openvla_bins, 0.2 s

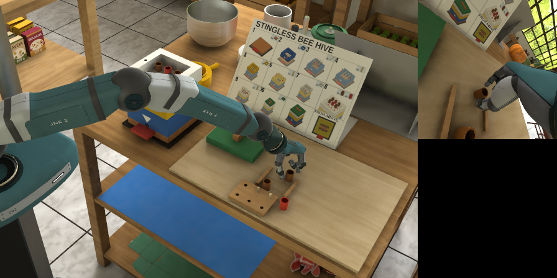R 237 96 1440, 7 81 58, 90 -30 31, 24, tips 15 19 125, 16 74 126, 6 43 74. Base. Camera 1053, 4 -75 -66

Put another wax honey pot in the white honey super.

128 128 128 128 128 128 37 128 134 128 127 122 128 128 128 128 128 128 128
